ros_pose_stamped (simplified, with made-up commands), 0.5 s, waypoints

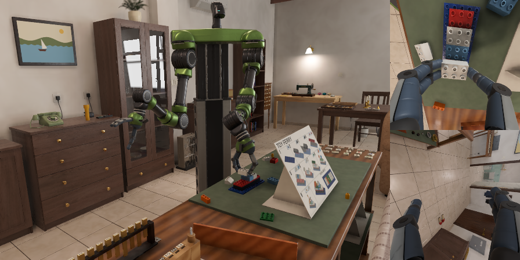R 468 -594 1055, 61 -60 -52, 36 -38 85, 126, tips 0 -75 146, 12 74 147, -12 74 147. L 659 -45 899, -5 -1 -100, 79 62 -4, 41, tips 0 28 144, 12 -30 146, -12 -30 146. Base. Camera 1833 -483 1350, -96 17 -20, 18 98 -3
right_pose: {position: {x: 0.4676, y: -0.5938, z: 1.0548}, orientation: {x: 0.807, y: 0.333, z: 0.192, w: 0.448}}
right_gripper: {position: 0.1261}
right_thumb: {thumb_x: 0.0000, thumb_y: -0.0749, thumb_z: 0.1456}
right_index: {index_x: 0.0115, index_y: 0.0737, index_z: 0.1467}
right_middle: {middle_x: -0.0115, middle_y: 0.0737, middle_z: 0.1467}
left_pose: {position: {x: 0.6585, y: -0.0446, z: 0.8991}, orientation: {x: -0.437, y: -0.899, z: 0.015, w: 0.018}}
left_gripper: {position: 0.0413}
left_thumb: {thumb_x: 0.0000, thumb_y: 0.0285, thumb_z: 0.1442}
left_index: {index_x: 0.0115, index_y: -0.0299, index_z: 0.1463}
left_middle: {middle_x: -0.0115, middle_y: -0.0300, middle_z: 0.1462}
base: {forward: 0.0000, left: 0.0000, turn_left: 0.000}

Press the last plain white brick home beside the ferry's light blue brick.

right_pose: {position: {x: 0.4676, y: -0.5931, z: 1.0552}, orientation: {x: 0.807, y: 0.333, z: 0.192, w: 0.448}}
right_index: {index_x: 0.0115, index_y: 0.0736, index_z: 0.1468}
right_middle: {middle_x: -0.0115, middle_y: 0.0736, middle_z: 0.1468}
left_pose: {position: {x: 0.6621, y: -0.0501, z: 0.8938}, orientation: {x: -0.443, y: -0.896, z: 0.012, w: 0.011}}
left_gripper: {position: 0.0265}
left_thumb: {thumb_x: 0.0000, thumb_y: 0.0045, thumb_z: 0.1362}
left_index: {index_x: 0.0115, index_y: -0.0079, index_z: 0.1393}
left_middle: {middle_x: -0.0115, middle_y: -0.0081, middle_z: 0.1402}
base: {forward: 0.0001, left: 0.0000, turn_left: 0.000}
